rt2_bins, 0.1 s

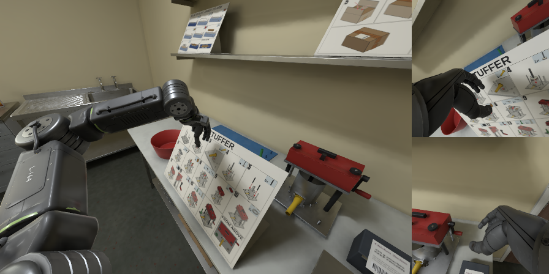R 585 -360 327, 32 50 -81, 84 -54 -1, 20, tips 13 17 104, 13 62 105, 5 37 63, -9 34 56, -18 33 51. L 492 268 323, -1 0 -100, -100 0 1, 36, tips 13 -15 104, 20 -64 106, 5 -64 105, -8 -34 55, -18 -33 50. Base. Head 30 31. Camera 131 44 601, 74 43 -52, 50 -87 0

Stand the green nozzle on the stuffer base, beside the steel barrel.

0 128 127 128 128 128 128 193 128 128 128 128 128 128 128 128 128 128 128 128 128 128 128 128 127 128 128 128 128 139 128 128 128 128 128 128 128 128 128 128 128 128 128 128 128 129 129 131 128 128
